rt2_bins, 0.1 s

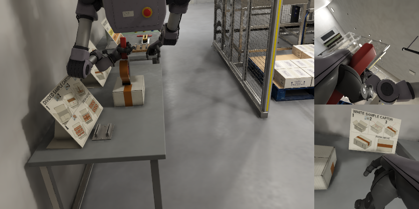R 532 -63 176, -35 14 -93, 44 90 -3, 38, tips 15 10 124, 24 82 125, 5 44 74, -11 40 66, -27 37 60. L 241 50 359, -13 -98 16, -93 7 -36, 0, tips 14 -33 121, 20 -32 78, 5 -33 76, -10 -27 73, -25 -28 68. Base. Camera -1444 -57 814, 89 0 -46, -4 -100 -7

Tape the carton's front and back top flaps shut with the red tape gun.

0 128 128 128 128 128 128 154 128 128 128 128 128 128 128 128 128 128 128 128 128 128 128 138 127 128 128 130 128 255 128 128 128 128 128 128 128 128 128 128 128 128 128 128 128 128 128 128
